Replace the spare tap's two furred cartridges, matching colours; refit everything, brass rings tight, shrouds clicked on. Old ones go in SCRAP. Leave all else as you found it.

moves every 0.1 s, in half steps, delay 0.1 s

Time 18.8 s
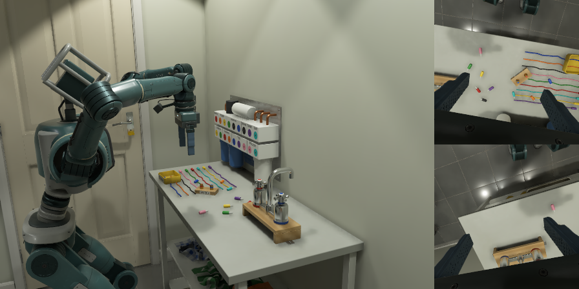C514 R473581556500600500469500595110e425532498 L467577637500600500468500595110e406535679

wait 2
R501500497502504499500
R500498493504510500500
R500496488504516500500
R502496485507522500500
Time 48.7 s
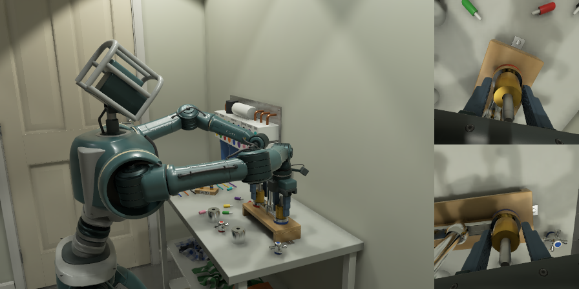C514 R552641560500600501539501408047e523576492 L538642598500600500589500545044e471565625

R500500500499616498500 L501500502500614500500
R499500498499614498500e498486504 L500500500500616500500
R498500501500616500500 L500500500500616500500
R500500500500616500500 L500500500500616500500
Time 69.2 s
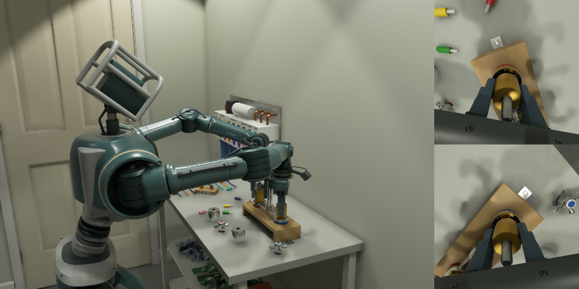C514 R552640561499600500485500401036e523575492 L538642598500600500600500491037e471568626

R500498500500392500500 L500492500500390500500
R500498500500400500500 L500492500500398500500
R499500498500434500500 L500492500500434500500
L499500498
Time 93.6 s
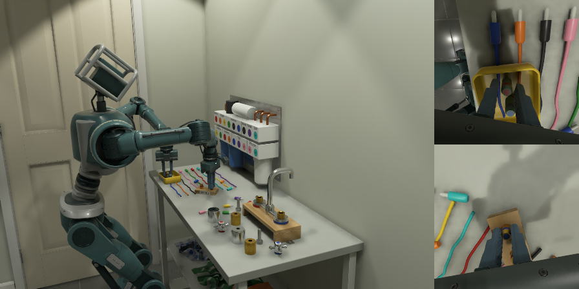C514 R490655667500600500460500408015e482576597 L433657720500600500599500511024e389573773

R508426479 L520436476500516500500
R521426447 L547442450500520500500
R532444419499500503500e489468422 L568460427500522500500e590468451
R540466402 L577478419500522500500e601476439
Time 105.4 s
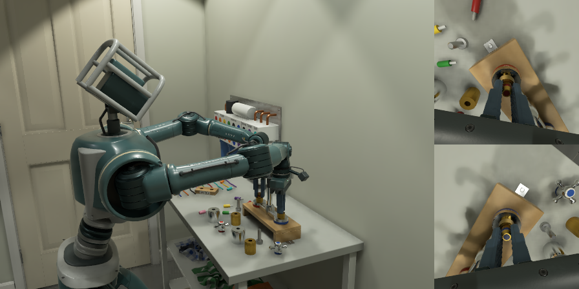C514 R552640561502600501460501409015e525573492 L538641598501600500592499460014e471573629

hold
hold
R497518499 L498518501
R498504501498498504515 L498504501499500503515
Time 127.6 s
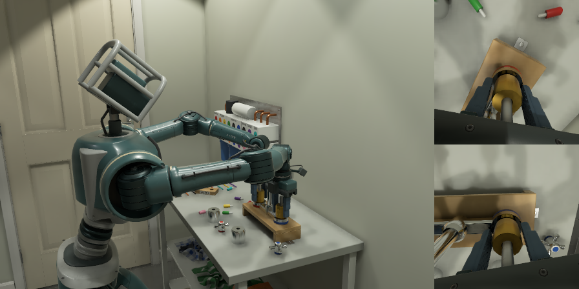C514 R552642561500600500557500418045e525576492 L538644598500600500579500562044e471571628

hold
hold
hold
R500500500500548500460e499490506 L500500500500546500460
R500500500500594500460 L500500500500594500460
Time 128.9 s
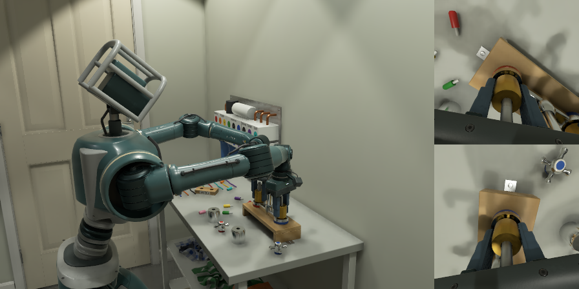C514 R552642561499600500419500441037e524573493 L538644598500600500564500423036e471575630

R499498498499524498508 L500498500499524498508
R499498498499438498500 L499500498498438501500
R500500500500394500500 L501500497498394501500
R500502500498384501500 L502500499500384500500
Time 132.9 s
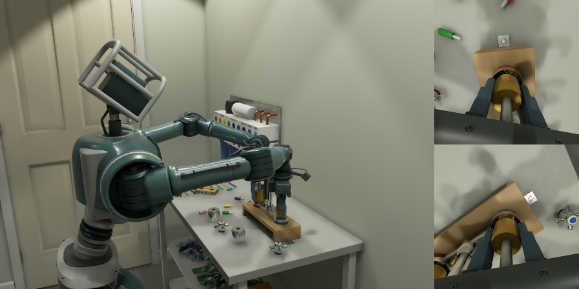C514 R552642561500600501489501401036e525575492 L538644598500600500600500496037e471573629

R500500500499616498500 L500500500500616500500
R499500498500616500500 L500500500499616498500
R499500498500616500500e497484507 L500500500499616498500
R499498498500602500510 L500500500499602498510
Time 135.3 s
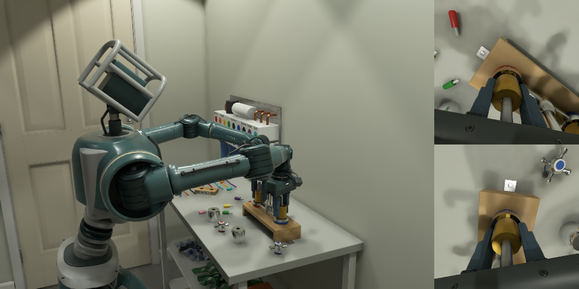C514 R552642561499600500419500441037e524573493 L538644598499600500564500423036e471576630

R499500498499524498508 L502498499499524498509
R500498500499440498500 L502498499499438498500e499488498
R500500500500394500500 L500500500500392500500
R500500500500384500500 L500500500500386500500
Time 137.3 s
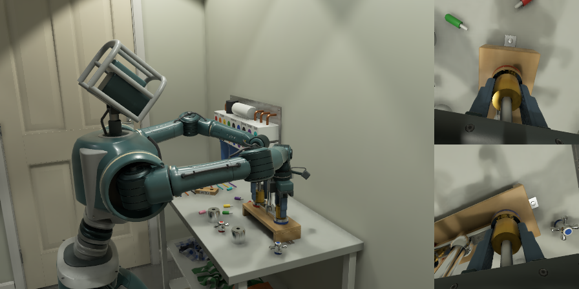C514 R552642561500600500510500400036e525575492 L538643598500600500599500516037e471573629

R500500500499616498500 L500500500499616498500
R500500500499616498500 L500500500499616498500
R500500500499616498500 L500500500499616498500e498504504
R499500498499616498500 L500500500499616498500
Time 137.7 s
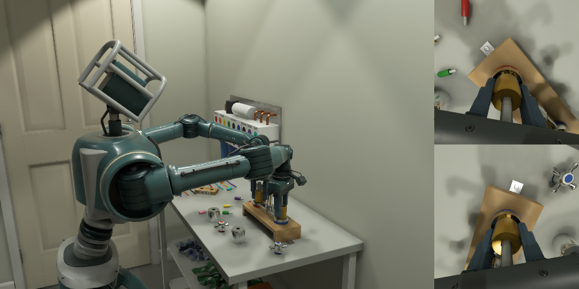C514 R552642561499600500433500426036e524574492 L538644598500600500578500438037e471575630

R499500498499602498510 L500500500499602498510
R499500498499524498508 L502500499499524498508
R499500498499438498500 L500500500498440501500
R502500499500394500500 L500500500498394501500
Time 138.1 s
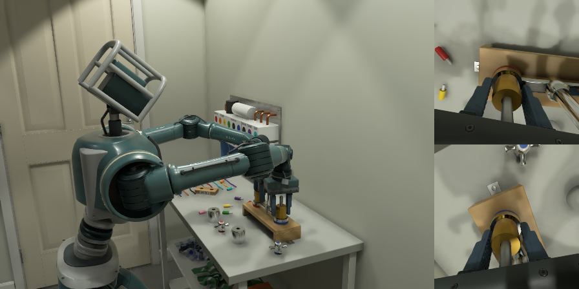C514 R552642561499600500403499475046e524572493 L538644598500600500531500405046e471576630

R500500500500384500500 L500500500500384500500
R500498500500384500500e500502500 L500500500500382500500e501484497
R500500500498384501500 L499500498500384500500
R500500500498384501500 L500498500500384500500
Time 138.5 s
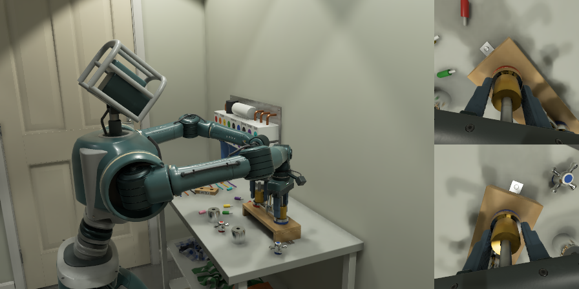C514 R552642561500600500450500413044e525574492 L538644598500600500590500456045e471574630

R500502500500384500500 L500500500501384502500
R500500500500382500500 L500500500501382502500
R500500500500398500460 L500500500500398500460
R500500500500478500460 L500500500500478500460
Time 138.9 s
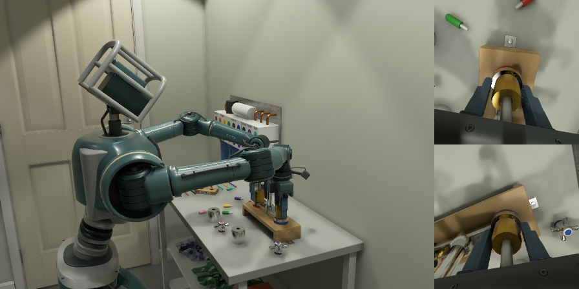C514 R552642561500600500531500405044e525576492 L538644598500600500593500537045e471572629

R500500500500562500460 L500500500500562500460
R500500500500606500463 L500500500500606500500
R500500500500616500500 L500500500500616500500
R500500500500616500500e498488504 L500500500500616500500
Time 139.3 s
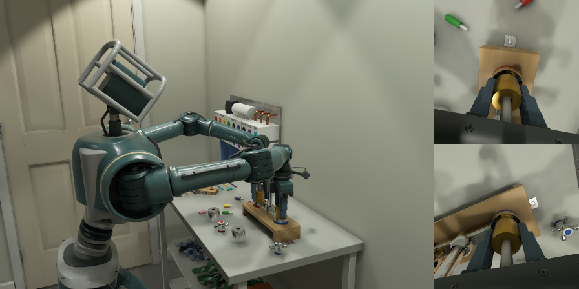C514 R552642561500600500510500401037e525576492 L538643598500600500599500516036e471573629

R500500500499616498500 L500500500500616500500
R500500500499616498500 L500500500500616500500
R500498500501616497500 L500500500500616500500
R499498498501616497500 L500500500500618500500
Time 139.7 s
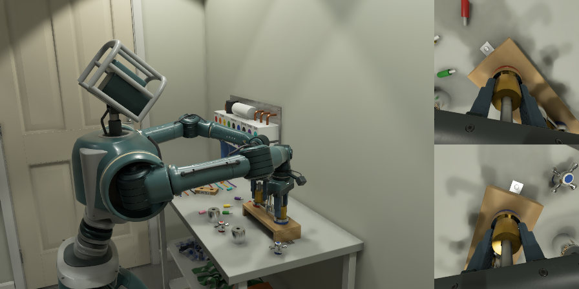C514 R552642561499600500433500426037e524574493 L538644598500600500579500438036e471575630

R499498498501602497510 L500500500500602500510
R499498498499524498508 L500500500498522501509e499494498
R499498498500438500500 L499500498498438501500
R500500500500392500500e501504494 L502500499500394500500
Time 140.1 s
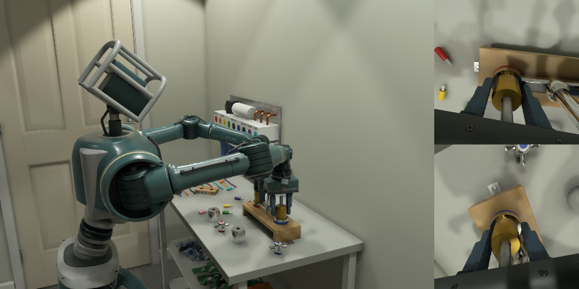C514 R552642561500600500403500475045e524572493 L538644598500600500531500405045e471576630

R500502500500384500500 L500500500500384500500
R501500502500384500500 L500498500500384500500
R502500499500384500500 L500500500501384502500
R500500500498384501500 L500502500501384502500
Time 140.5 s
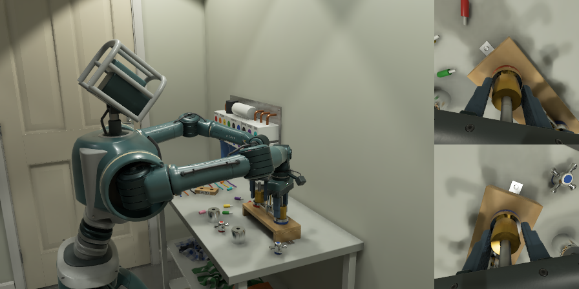C514 R552642561500600500450500413045e525574492 L538643598500600500590500456045e471574630

R500500500498384501500 L500500500500384500500
R499500503501384502500 L500500500500384500500
R500500500501392502500 L500500500500390500500
R500502500500430500500 L499500498500430500500
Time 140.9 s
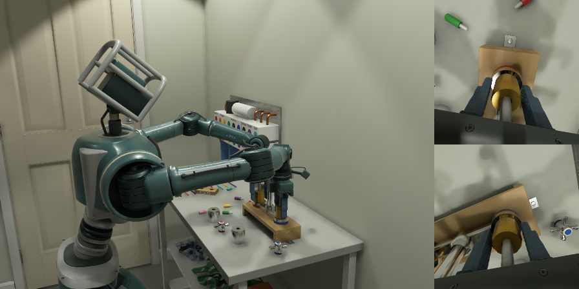C514 R552642561500600500521500402045e525576492 L538644598500600500596500527045e471572629

R500500500 L500500500500474500500
R500500500500496500500
R500498500500500500500 L500500500
R500500500
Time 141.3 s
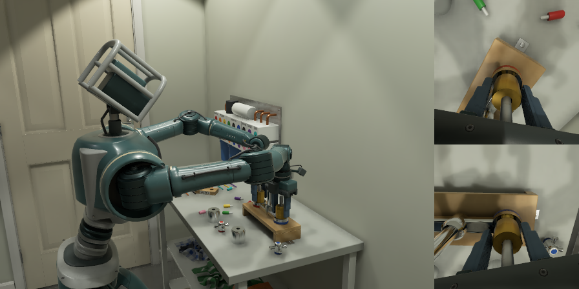C514 R552642561500600500559500419045e525577491 L538644598500600500577500563045e471571629

R500500500500506500460 L500500500500506500460
R500500500500540500460 L500500500500540500460
R500500500500578500460 L500500500500578500461
R500500500500598500464e498486504 L500500500500598500500
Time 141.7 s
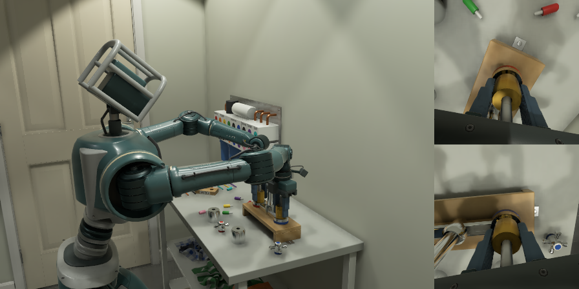C514 R552642561500600500542500409036e525577491 L538644598500600500588500548037e471572629

R500500500499602498500 L500500500500602500500
R500500500499602498500 L500500500500600500500
R500500500499602498500 L500500500500600500500
R500500500499602498500 L500500500500602500500
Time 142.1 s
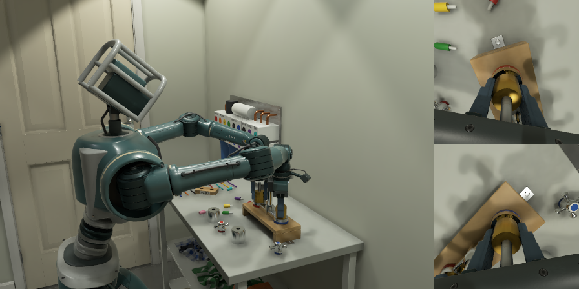C514 R552642561500600500471500404036e525574492 L538644598500600500598500478037e471574629

R500500500499602498500 L500500500500604500500
R501498497499604498500 L499500498500606500500
R501500497500600500500 L500500500500598500500
R501498497500566500500 L499500498500566500500
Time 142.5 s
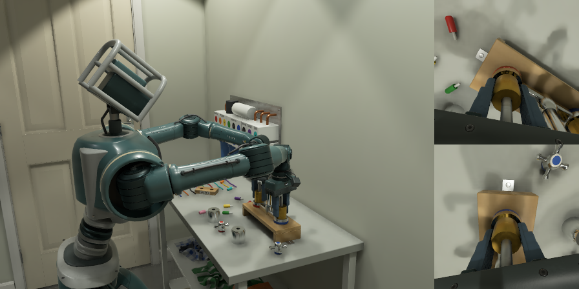C514 R552642561500600500416500446037e524573493 L538644598500600500559500420037e471576630

L499500498500528500500
hold
hold
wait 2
R499498498500534500500 L499500498500530500500
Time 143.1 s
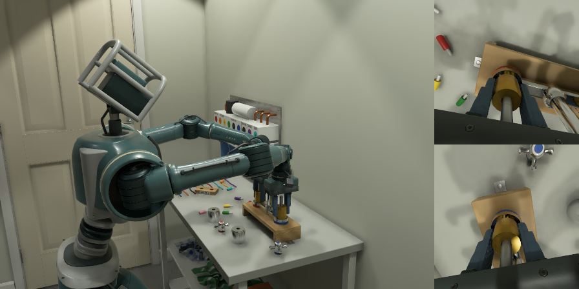C514 R552642561500600500407500462037e524573493 L538644598500600500542500409036e471576630

R499498498500558500500 L499500498500556500500
R499500498500546500500 L500500500499544498500
hold
hold
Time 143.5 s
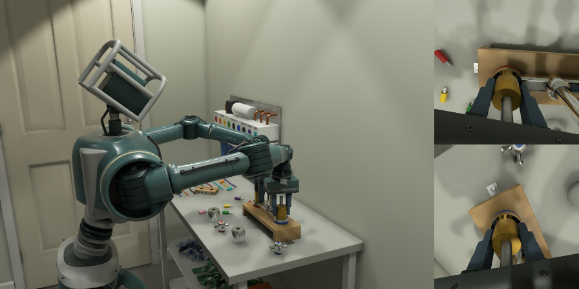C514 R552642561500600500401500488036e524572493 L538644598500600500520500402037e471577630

hold
R497500499500500500514 L502500499498506501514
hold
hold
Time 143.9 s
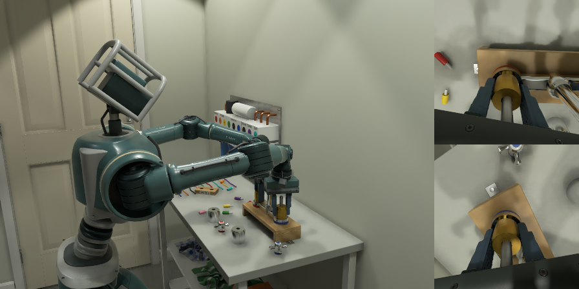C514 R552642561500600500401500489037e524572493 L538644598500600500518500402043e471577630

hold
R501482502500494500511 L496488500500492500511
R501452502500482500500 L487466498500478500500
R500424500500470500500 L470460497502466499500e478468521
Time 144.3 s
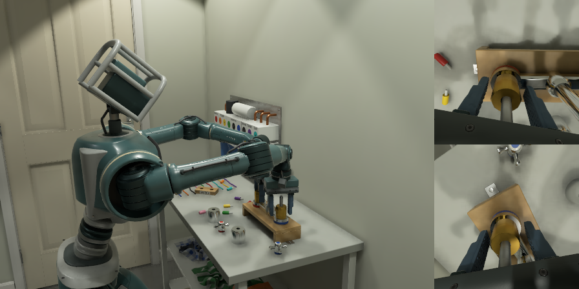C514 R552641561499600500401499488059e524571493 L538643598499600500519500402059e471577630

R496410498500464500500 L447478495500460500500e468470532
R485410495500462500500 L433500495500460500500
R467418492500462500500 L430512494500460500500
R445444487500462500500e492458468 L429516492501460502500
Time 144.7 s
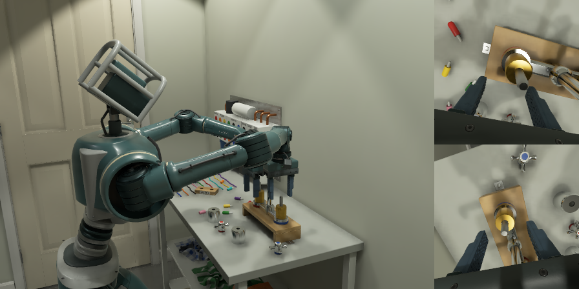C514 R551624560500600500407500464061e523564491 L528638597500600500544500410061e465571636

R425482481500462500500 L431518491501460502500
R417520481498462501500 L432520493498460501500
R420544481498462501500 L432522493498460501500
R428560483498462501500 L433522495501460502500
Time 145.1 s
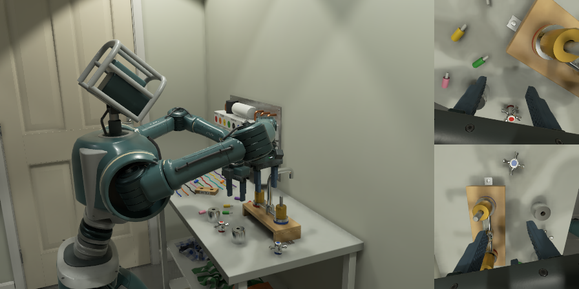C514 R537619557500600500420500440061e522558484 L514642595501600500568500426061e458570643

R436568484501462502500 L434522492501460502500
R441574485501462502500 L435520493500460500500
R445580487500462500500 L436520495500462500500
R453578489498464501500 L453514496500472500500
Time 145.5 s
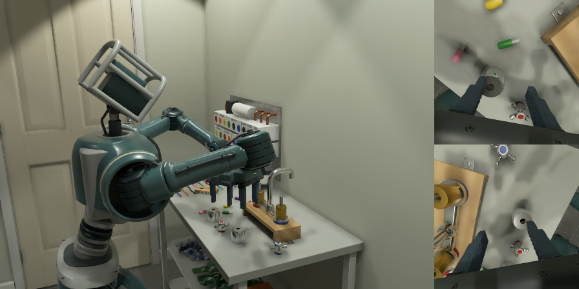C514 R523632554500600500440500420061e523563480 L499646594500600500586500449061e451571648

R463570490498468501500 L477508498
R477550493500478500500
R489524497
hold
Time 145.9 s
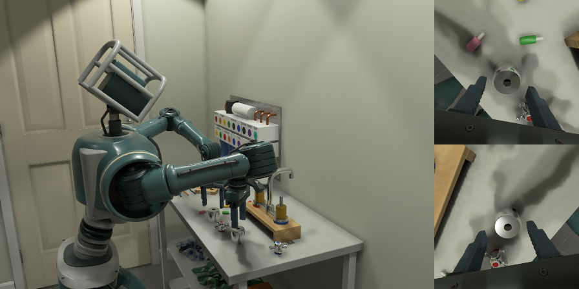C514 R515646552500600500459500409061e525569481 L493648593501600500592499460061e449571650

R500500500
hold
R500514500 L500512500
R500536500 L503536501500498500500
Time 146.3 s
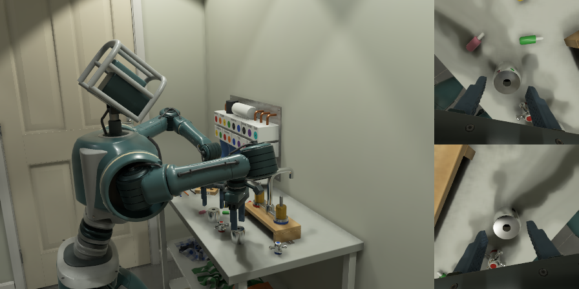C514 R514647552500600500460500408061e525570481 L493648593500600500591500460061e449571650

R500552500 L503552501
R501552502 L500554500
R500538500 L500538500e508512497
R500518500 L500518500
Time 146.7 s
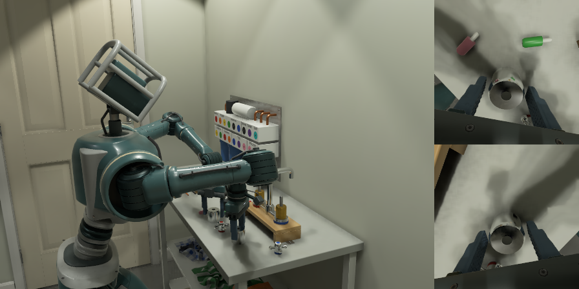C514 R514657552500600500460500408061e526575483 L493658593500600500592500460061e451576650

hold
L500500500
R500500500500500500460 L500500500500500500460
R502500499500500500460 L500500500500500500460
R500500500500500500460 L500500500500500500460
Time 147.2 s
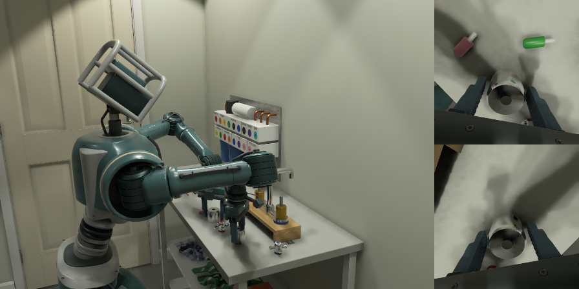C514 R514659552500600500460500409059e526576483 L493659593500600500592500460060e451576649

R500500500500500500460 L500500500500500500460
R500500500500500500490 L500500500500500500490
R500500500500500500490 L500500500500500500490
R500484500500500500490 L500484500500500500490
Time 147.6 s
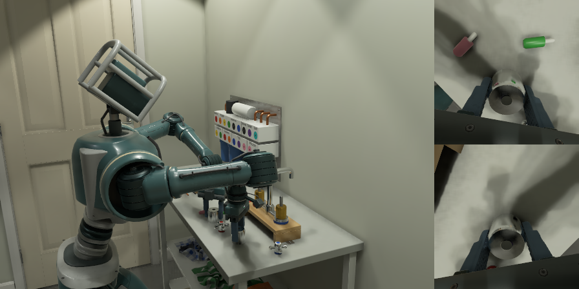C514 R514659552500600500460500409049e526576483 L493659593500600500592500460048e451576649

R500458500e497474495 L500456500
R503430501e494456490 L507426500
R508412502 L517408501
R517404504 L531404504
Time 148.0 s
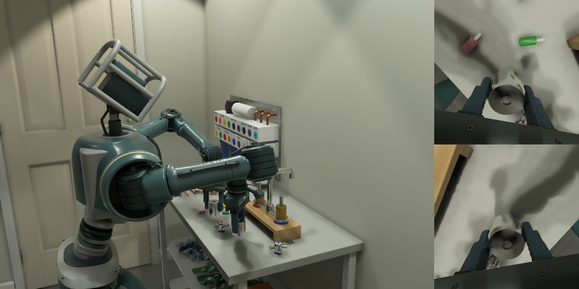C514 R515648552500600500460500409048e525571482 L494649593501600500592499460048e450572650

R530406507 L544408506
R545414512 L558416506
R559422515 L571424505
R570434518 L580436507500502500500e536472463
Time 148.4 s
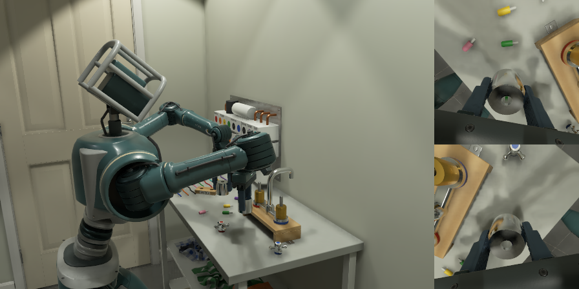C514 R522629554500600500460500408048e523563479 L505630595500600500592500461048e450565647

R580444519 L588446509
R586458522500500500500 L595460509
R589472522 L600474509
R585488520 L593488510
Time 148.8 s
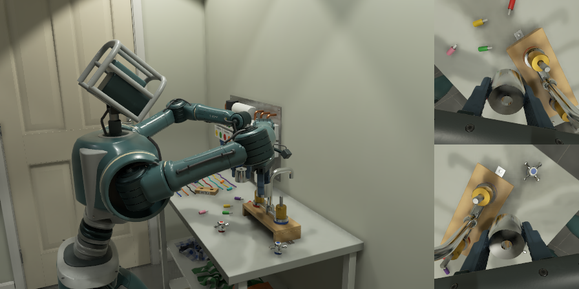C514 R539619558499600500460500408048e523561483 L523620596500600500592500460048e459561639

R574502517 L579500510
R550508512 L554506507
R522506505 L525506503499500498500
hold
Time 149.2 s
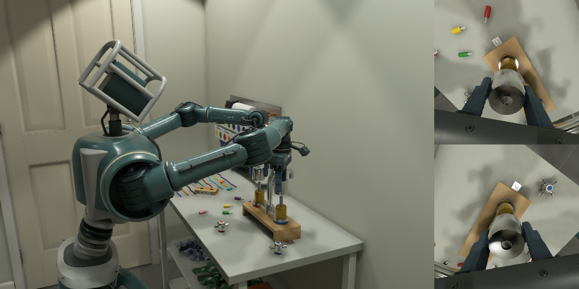C514 R552619561500600500460500408048e523564491 L538620598499600500592501460048e469563629

hold
hold
R500528500 L500528500
R500556500 L498556501
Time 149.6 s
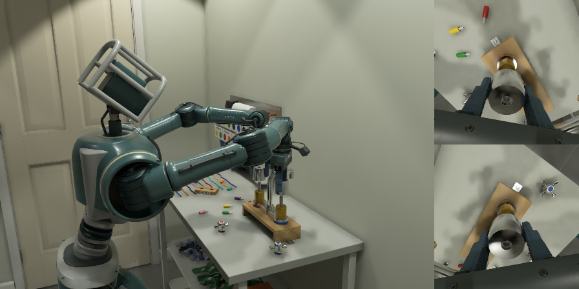C514 R552619561500600500460500408048e522564492 L538620598500600500592500460048e469564629

R500576500 L498576501
R501574502 L501574502
R498566501 L500566500
R500554500 L500554500
